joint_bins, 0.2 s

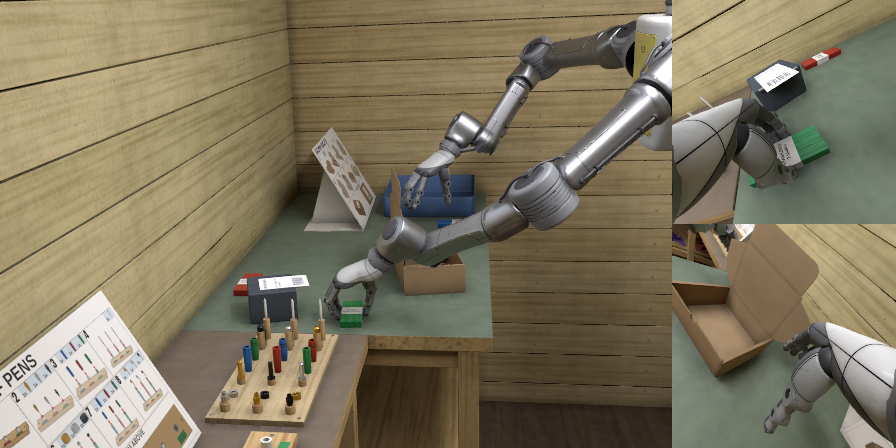R joints 57 71 -94 108 25 -18 59, 616 -277 149, 7 5 -100, 80 59 8, 104, tips 9 -10 133, 25 112 135, 6 112 135, -11 113 132. L joints 46 32 -71 62 22 -33 80, 777 193 18, 8 -20 -98, -99 -11 -6, 43, tips 14 -21 134, 25 -80 135, 7 -80 135, -11 -81 131. Torso joints 913. Base. Camera 500 1900 720, 17 -95 -27, -99 -16 -5

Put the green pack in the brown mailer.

127 129 129 129 127 128 128 255 128 128 128 128 128 128 128 128 128 128 128 128 133 140 125 150 132 116 133 68 128 128 128 128 127 128 128 128 128 128 128 128 128 128 128 128
